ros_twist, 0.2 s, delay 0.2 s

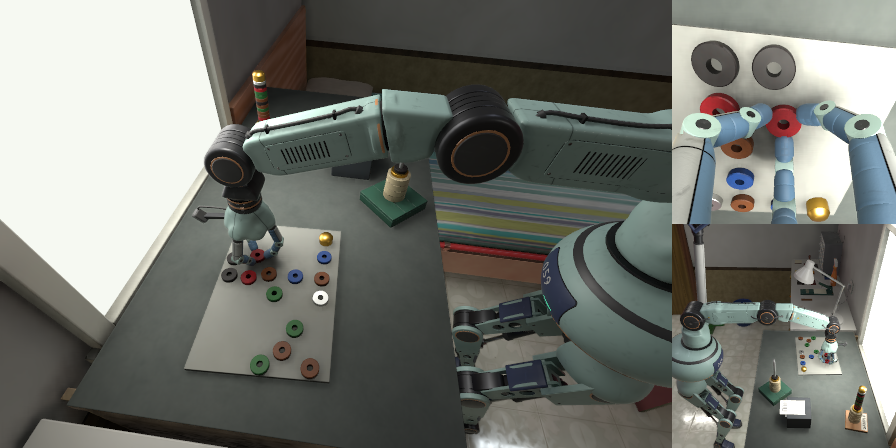R 678 97 24, -1 0 -100, -26 -97 1, 25, tips 0 -20 146, 18 10 146, -17 10 146. Base. Camera 445 460 573, 12 -66 -74, -97 -24 5

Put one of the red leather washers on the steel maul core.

twist: {linear: {x: -0.074, y: -0.069, z: 0.166}, angular: {x: 0.00, y: 0.00, z: 0.23}}
gripper: {position: 0.010}
thumb: {thumb_x: 0.000, thumb_y: 0.000, thumb_z: 0.000}
index: {index_x: 0.000, index_y: 0.000, index_z: 0.000}
middle: {middle_x: 0.000, middle_y: 0.000, middle_z: 0.000}
cmd_vel: {linear: {x: 0.000, y: 0.000}, angular: {z: 0.00}}
